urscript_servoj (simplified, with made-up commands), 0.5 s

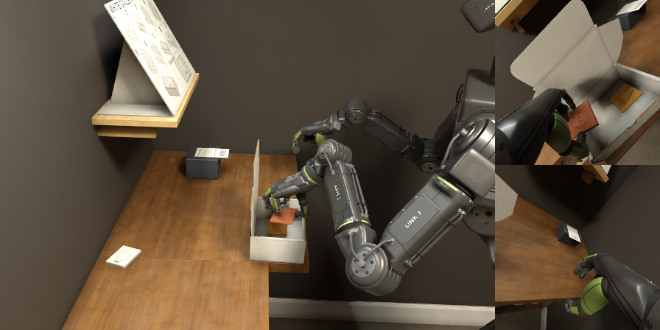R joints 18 28 -12 115 11 -80 28, 526 -267 928, 21 -3 -98, 97 -12 21, 50, tips 15 14 124, 24 79 125, 6 79 126, -10 41 66, -22 39 60. L joints 31 25 -42 120 10 -100 52, 465 125 919, 4 1 -100, -99 -10 -4, 32, tips 16 -15 109, 16 -79 110, 6 -45 64, -10 -43 57, -22 -41 51. Torso joints 458. Base. Camera 124 1241 1593, 34 -84 -42, -92 -38 3
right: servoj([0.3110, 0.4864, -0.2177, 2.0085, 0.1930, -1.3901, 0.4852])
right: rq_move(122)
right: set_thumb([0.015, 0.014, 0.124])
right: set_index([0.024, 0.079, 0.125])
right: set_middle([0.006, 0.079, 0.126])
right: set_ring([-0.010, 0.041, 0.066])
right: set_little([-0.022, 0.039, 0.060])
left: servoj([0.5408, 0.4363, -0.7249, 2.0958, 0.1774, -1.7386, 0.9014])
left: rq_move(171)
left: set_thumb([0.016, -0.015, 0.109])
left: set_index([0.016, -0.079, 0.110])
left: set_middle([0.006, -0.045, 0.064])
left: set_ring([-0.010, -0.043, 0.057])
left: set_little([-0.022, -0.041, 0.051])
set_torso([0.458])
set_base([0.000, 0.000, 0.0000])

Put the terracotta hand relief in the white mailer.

right: servoj([0.3093, 0.4875, -0.2158, 2.0099, 0.1954, -1.3891, 0.4851])
right: set_index([0.023, 0.079, 0.125])
left: servoj([0.4822, 0.3405, -0.8131, 1.8321, 0.0159, -1.5313, 0.9848])
left: rq_move(211)
left: set_thumb([0.017, -0.033, 0.105])
left: set_index([0.019, -0.059, 0.103])
left: set_middle([0.006, -0.045, 0.063])
left: set_ring([-0.010, -0.043, 0.056])
left: set_little([-0.022, -0.041, 0.052])
set_base([0.000, 0.000, 0.0001])
